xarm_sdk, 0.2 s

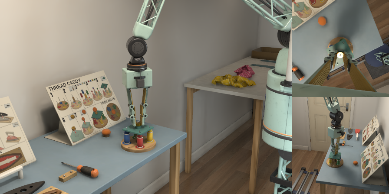R 551 530 126, 0 0 -100, -59 -81 0, 26. Base. Camera -423 1753 713, 58 -76 -29, -80 -60 -1
arm.set_servo_cartesian([551.1, 529.8, 125.9, 179.9, 0.0, -36.2])
arm.set_gripper_position(124)
base.move(0.0, 0.0, 0.0)

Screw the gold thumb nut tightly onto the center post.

arm.set_servo_cartesian([551.0, 530.0, 126.1, 179.9, 0.0, -56.7])
arm.set_gripper_position(77)
base.move(0.1, 0.1, 0.0)
